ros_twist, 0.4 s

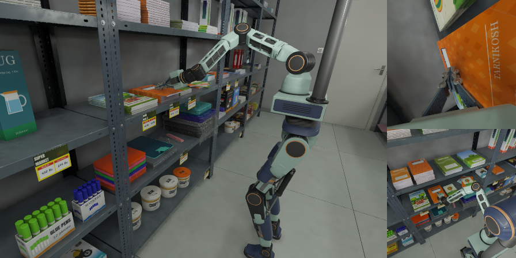R 739 212 1007, 92 4 -40, -40 -1 -92, 0. Base. Camera -66 1200 1263, 45 -81 -38, -86 -51 5

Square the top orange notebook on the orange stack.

twist: {linear: {x: -0.139, y: -0.004, z: 0.064}, angular: {x: 0.01, y: -0.08, z: 0.00}}
gripper: {position: 0.000}
cmd_vel: {linear: {x: 0.000, y: 0.000}, angular: {z: 0.000}}
